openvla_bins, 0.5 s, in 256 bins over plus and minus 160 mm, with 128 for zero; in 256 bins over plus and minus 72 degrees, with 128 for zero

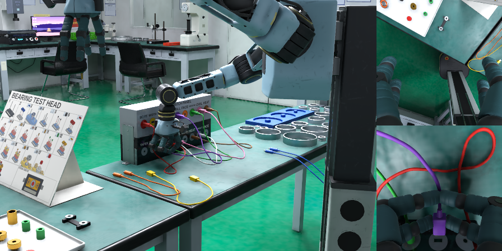R -77 106 1688, -1 97 25, -64 19 -75, 0, tips 19 -4 107, 19 6 107, -19 13 107, -19 -13 107. L -238 -167 1085, 0 97 24, 20 -23 95, 112, tips 19 66 131, 19 -66 131, -19 -66 131, -19 66 131. Base. Camera 538, 0 -97 -24

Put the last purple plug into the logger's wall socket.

127 129 129 128 128 128 0 128 128 128 128 128 128 128 128 128 128 128 128 128 128 128 128 128 128 255 128 128 128 128 128 128 128 128 128 128 128 128 128 128 128
